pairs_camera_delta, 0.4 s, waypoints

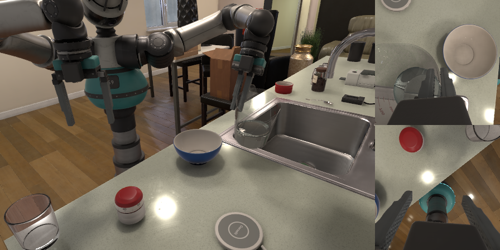R -222 -14 549, 4 89 45, -100 6 -3, 80. L 139 -52 672, -24 96 15, -87 -28 41, 9. Camera 437, -4 -89 -45

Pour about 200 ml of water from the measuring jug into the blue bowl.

L: position x=-41 y=-19 z=+60 rotation rx=+11.6 ry=+11.5 rz=+3.9 grip=-8
